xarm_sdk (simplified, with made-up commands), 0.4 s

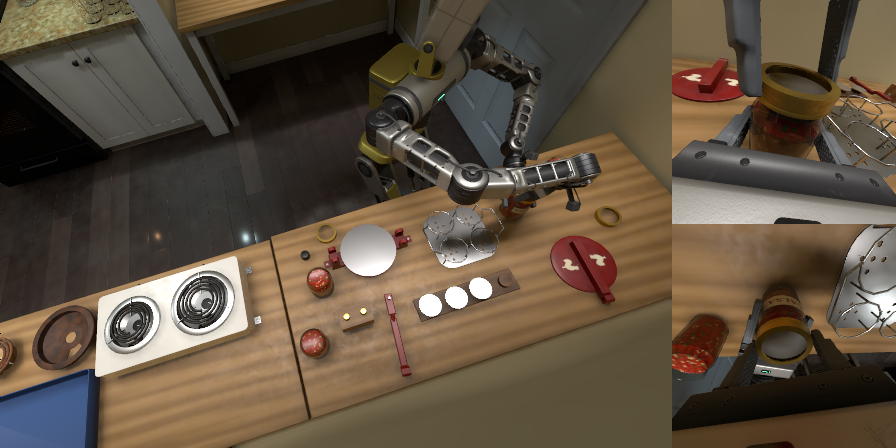R 474 -8 131, -29 8 -95, -26 -96 0, 73. L 476 -14 68, 63 -75 -21, -77 -64 -1, 77. Base. Camera 450 -752 1030, -36 27 -89, 73 68 -9
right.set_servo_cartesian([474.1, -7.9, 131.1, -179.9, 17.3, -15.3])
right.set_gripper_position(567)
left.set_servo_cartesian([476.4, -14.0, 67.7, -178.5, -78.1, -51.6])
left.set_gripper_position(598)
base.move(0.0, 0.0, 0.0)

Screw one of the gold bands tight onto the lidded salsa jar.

right.set_servo_cartesian([474.3, -8.1, 126.4, -179.7, 17.1, -26.9])
right.set_gripper_position(462)
left.set_servo_cartesian([476.8, -13.9, 66.9, -180.1, -78.0, -49.9])
left.set_gripper_position(462)
